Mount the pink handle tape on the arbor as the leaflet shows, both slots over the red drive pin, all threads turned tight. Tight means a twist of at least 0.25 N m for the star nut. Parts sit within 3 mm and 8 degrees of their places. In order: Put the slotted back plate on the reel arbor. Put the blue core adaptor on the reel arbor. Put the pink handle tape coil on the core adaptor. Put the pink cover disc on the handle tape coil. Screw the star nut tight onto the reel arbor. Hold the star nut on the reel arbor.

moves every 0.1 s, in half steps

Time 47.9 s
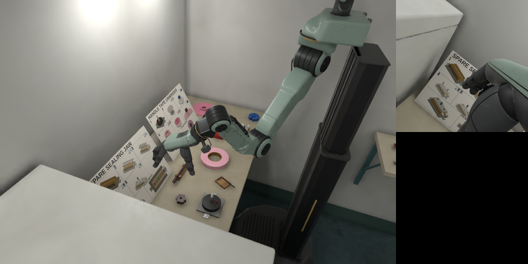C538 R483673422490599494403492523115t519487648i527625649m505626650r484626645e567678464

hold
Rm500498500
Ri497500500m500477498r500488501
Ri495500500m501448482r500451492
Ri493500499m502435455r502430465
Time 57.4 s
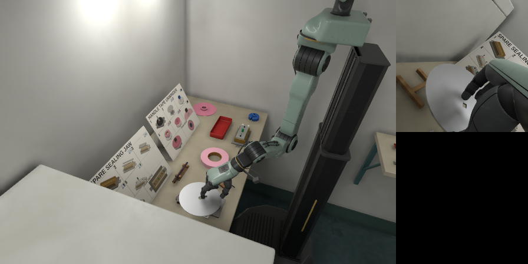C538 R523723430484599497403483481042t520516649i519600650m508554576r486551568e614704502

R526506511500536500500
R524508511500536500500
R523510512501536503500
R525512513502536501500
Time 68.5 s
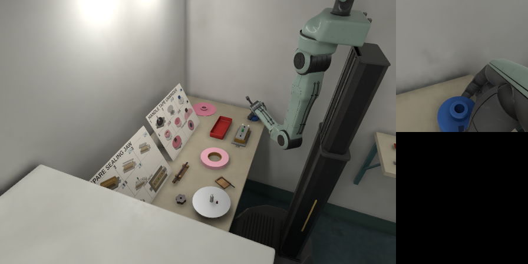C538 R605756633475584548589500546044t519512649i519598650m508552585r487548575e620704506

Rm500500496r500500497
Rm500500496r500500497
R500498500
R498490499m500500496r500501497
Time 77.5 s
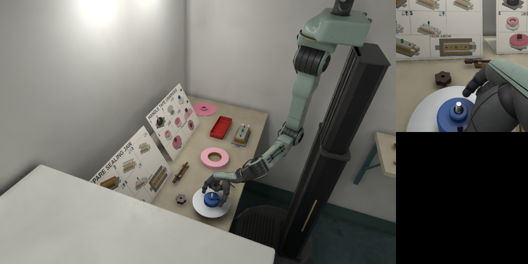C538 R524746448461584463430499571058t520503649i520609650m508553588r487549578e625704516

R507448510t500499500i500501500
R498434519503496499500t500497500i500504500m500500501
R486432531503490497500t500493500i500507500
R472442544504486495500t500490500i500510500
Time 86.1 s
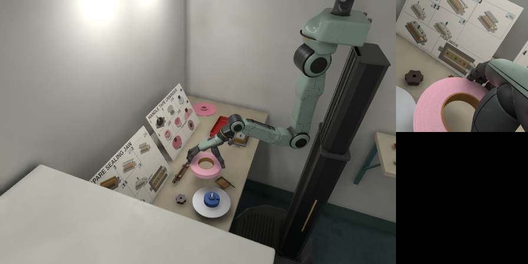C538 R516732484496597474402501519115t520470638i527641639m505642640r484636640e630704510

R498470411495512507500
R505476410494510504500t498523508i499484506
R512484409495510502500
R516496409496512500500t498525509i499483506m501488503r501493503
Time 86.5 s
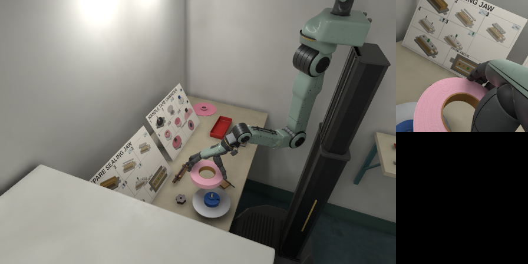C538 R517728463490596473404498528115t520470638i527641639m505642640r483636640e626704511

R522506411496512498500
R525518419499512497500t498526509i499482506m501487503r501492503
R522518435499510497500
R517514457499508497500
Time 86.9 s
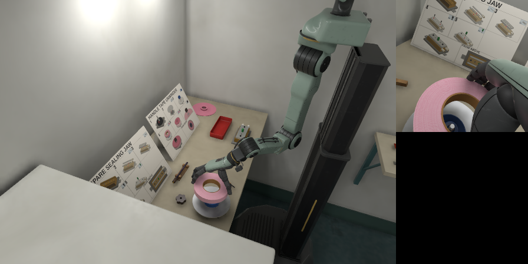C538 R522731447489596473407499537115t520470638i527641639m505642640r483636640e621704509

R511508476
hold
hold
hold
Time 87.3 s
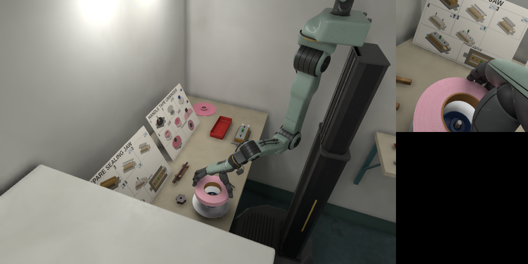C538 R522732445489596473408500538115t520470638i527641639m505642640r483636640e619704508

hold
R500506500
R500516500
R501526503503502499500
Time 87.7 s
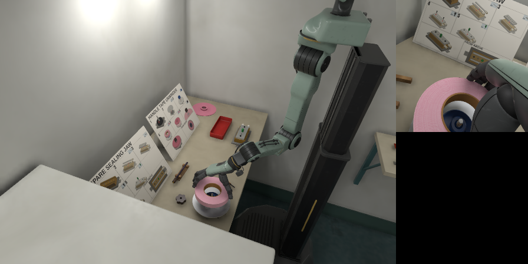C538 R522735445489596473408500538115t520470638i527641639m505642640r483636640e620704509

R501534503
R500536500
R500536500
R500532500
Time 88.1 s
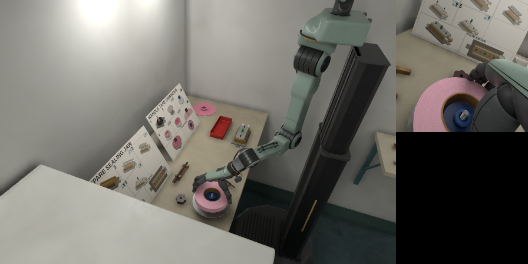C538 R522744445489596474408500539115t520470638i527641639m505642640r483636640e621704510

R502530501
R502524501t499525509r501491503
R502514501
R502506501
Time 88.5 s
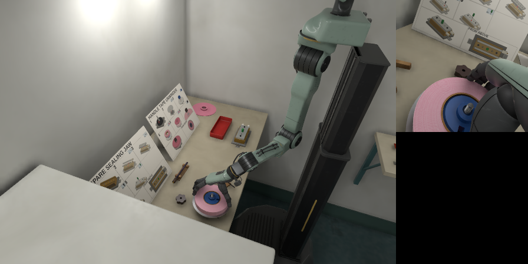C538 R522748445489596474408500539115t521470638i527641639m505642640r483636640e621704510

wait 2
R500500500t498512505i500492504m500494502r501496501
Rt499500500i500500501m500500501r500501500
Rt499500499i500500499m500501499
Rt498499499i500500499r500500499
Rt499498499i500500499m500500499r500500499
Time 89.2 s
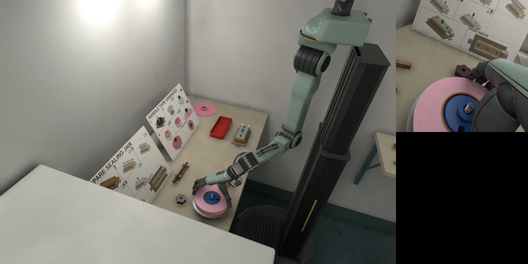C538 R523748445489596474408500539115t521468637i527643638m505644639r483638639e622704510

R499500502t500498499i500500499m500501499r500501499
Rt500495496i500504496m500504495r500505496
Rt499495495i500507494m500506494r501508493
Rt499497496i500505496m500504496
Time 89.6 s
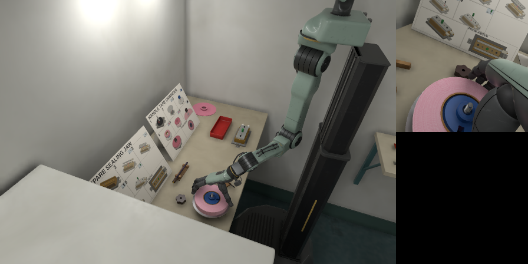C538 R522748445489596474408500539115t520462633i527648633m505648634r484643634e622704510

Rr500507494
R500498500t500500498i500502498m500502498r500507494
R500492500t499495495i500505495m500506495r500508492
R502480501t499495495i500505495m500505495r500507493
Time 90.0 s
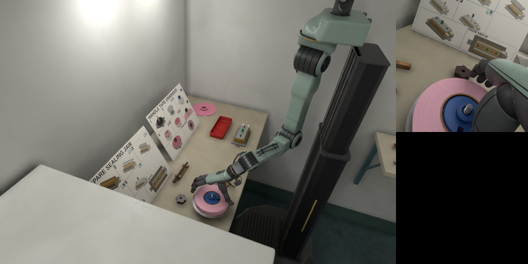C538 R522747445489596474408500539115t520460629i527652629m505653631r484652626e622704510

R503464503m500504496
R502454505m500501498
R502446505
R500450504
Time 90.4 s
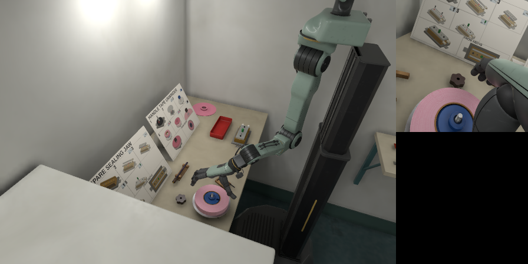C538 R523737447489596474408500539115t519457627i527654627m505655628r484655623e621704510

R501462503
R500478500
hold
R500498500
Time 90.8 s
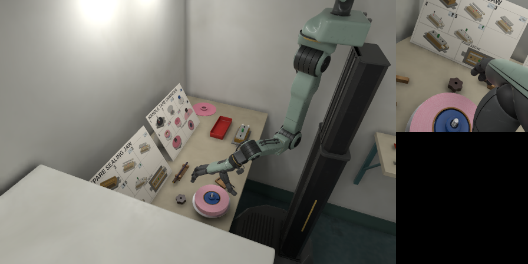C538 R523732447489596474408500539115t519457627i527654627m505655628r484655623e620704509

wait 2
Ri499499501m500499501
Rt500506506i497493508m500483507r500489506
Rt504514513i495485514m500433502r499447512
Rt498525518i494478517m502409481r501406487
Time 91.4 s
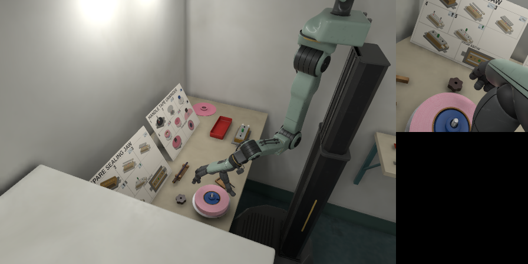C538 R523733447489596474408500539115t521466636i523645637m505611635r483622634e620704509

Rt500523515i495479514m503422458r502410455
Rt502516508i497484508r503448451
Rt502507504r502484467
Rt500503501m500498492
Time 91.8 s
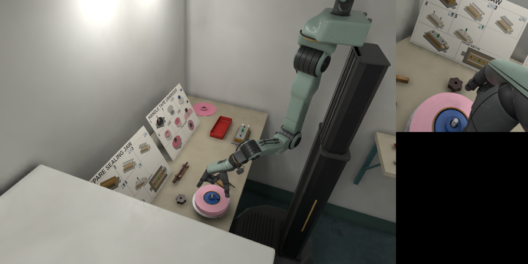C538 R523732447489596474408500539084t521486647i519625648m508553594r486549584e620704509

Rm500499495r501499494
R499498506t499509501i500497501m500499497
R496492520500504500500t499512501i500493501
R492484542497512501500t500513501i500490501
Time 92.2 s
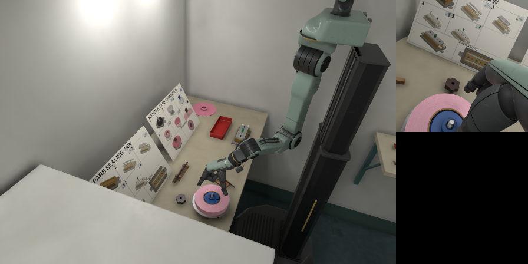C538 R522731450488596474409500541071t519495648i520618650m508552590r487549580e621704509

R489476565497518501500i500490500
R488470582497522501500t500506500i500493499
R486470590497524501500i500493499
R487472593498526504500t500501498i500492500
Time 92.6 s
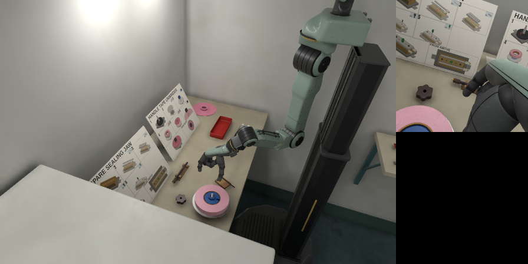C538 R520725468483595473417501556058t520503649i520608650m508552590r487549580e624704512

R487472593498526504500t500504500i500490500
R489474594499526502500t500508500i500494500
R489476594499526502500t500505500i500496500
R490478592498524504500t500504500i500498500
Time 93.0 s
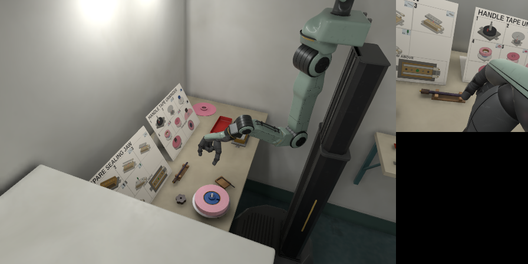C538 R517719489476594475429501570047t520509649i520600650m508552590r487549580e628704512

R490480592500524504500t500504500
R491484594501526503500t500503500i500497500
R492484597501528503500t500509500i501490500m500500497r500500498
R493486600500528504500t500501500i500501500m500500499r499500500
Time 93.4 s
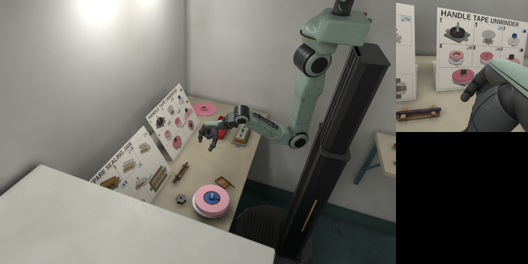C538 R515715510470593479444501583038t520515649i520593650m508552588r487549579e628704510

R494488602500528504500i500503500m500500501r500500501
R493492604500530504500m500500502r500500501
R493494604500530504500t500499500m500500501
R496496603500530504500
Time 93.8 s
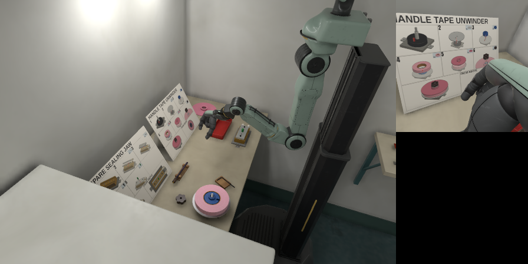C538 R514714533463591484463501593043t520513649i520599650m508552590r487549580e626704508

R498498604501530503500
R498502604501528503500
R500504605502528505500
R502510604502530505500
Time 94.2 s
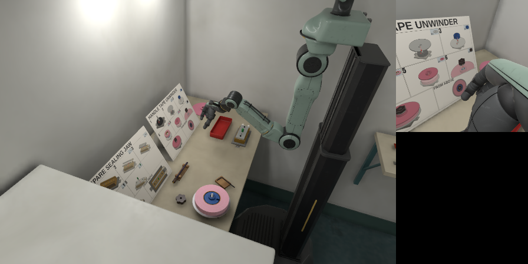C538 R514714556458590492483501598043t520513649i520599650m508552590r487549580e621704508

R502510604502530505500
R501514601503530503500
R502516599503528503500
R506520596503528503500
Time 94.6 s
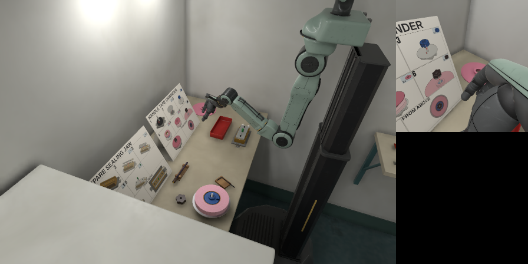C538 R515717579454589501504501600043t520514649i520599650m508552590r487549580e614704511

R506520595503528503500
R505522592503526503500
R505524592503526503500
R507528593503526503500
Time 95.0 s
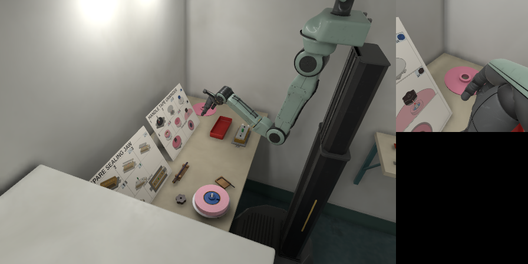C538 R516722599453588511523500597043t520514649i520599650m508552590r487549580e608703516

R508530591503526503500
R508532591503526503500
R510536592503526503500
R511538590503526503500
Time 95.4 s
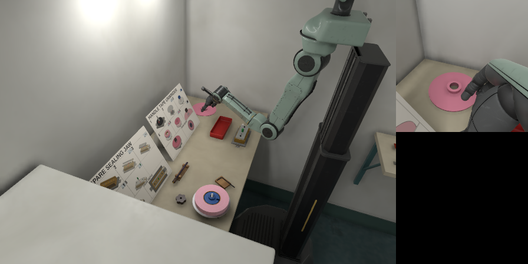C538 R519730620453586520541501591043t520514649i520599650m508552590r487549580e601702523

R511540590505526504500
R512542591505526502500
R513544589504526502500
R510544585503524503500
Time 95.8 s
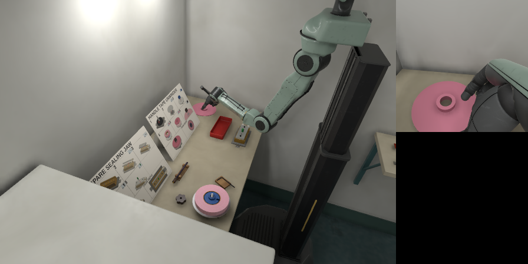C538 R522739640456585530557500582043t520514649i520599650m508552590r487549580e594698533

R511544579503522503500
R511538564504518502500
R507526544502514501500
R503514523502508501500
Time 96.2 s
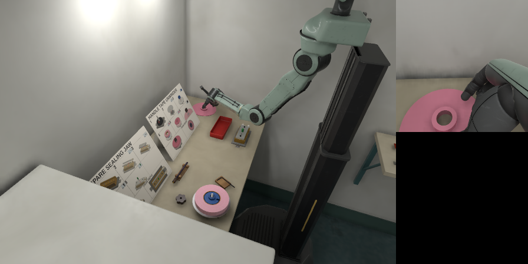C538 R524746653459583536567501574043t520514649i520599650m508552590r487549580e588693543

R500504509
hold
hold
hold
R494506504
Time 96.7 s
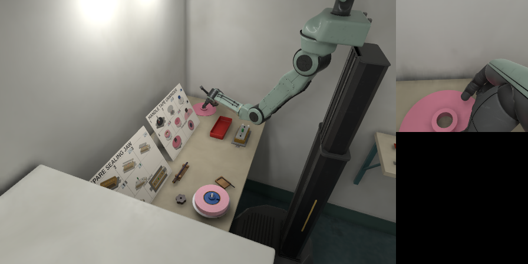C538 R524747653459583537567500574043t520514649i520599650m508552590r487549580e587693544

R490512509
R485520515501502498500
R483528519
R481528518
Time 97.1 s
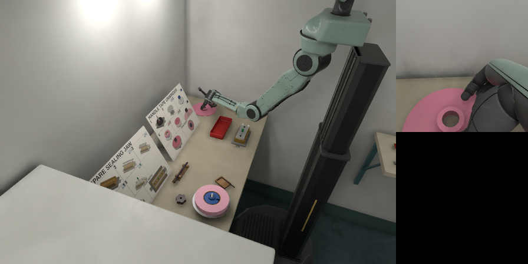C538 R521751657460583538568499574043t520514649i520599650m508552590r487549580e583689548

R485526513
R491520509
R495512507
hold
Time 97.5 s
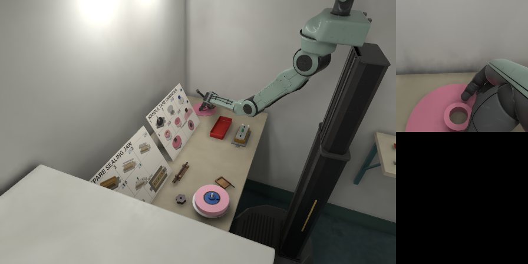C538 R519756659460583538568499574043t520514649i520599650m508552590r487549580e579685552

hold
R500502500t500502500i500498500
Rt499506500i499495500
Rt499509500i499492500
Rt499511500i500490500
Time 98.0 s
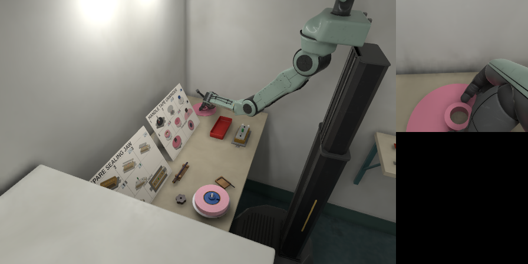C538 R519756659460583538568500574035t520518649i519593650m508552590r487549580e579685552

Rt499511500i501489500
Rt499510500i501488500
Rt499502500i500498500
Rt500503499i501495499m500500499r500500499
Rt500509498i501490498m500500496r500500496
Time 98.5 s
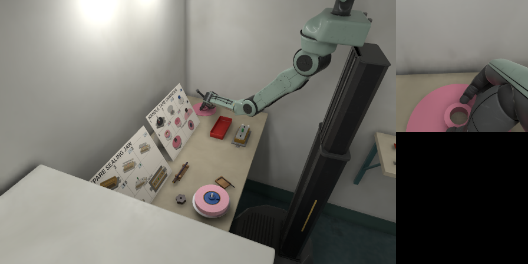C538 R519756659460583538568500574029t520523649i519589651m508552590r487549579e579685552

Rt500512497i502486497
Rm500500496r500500496
Rt500514497i502485497m500500496r500500497
Rm500500496r500500497
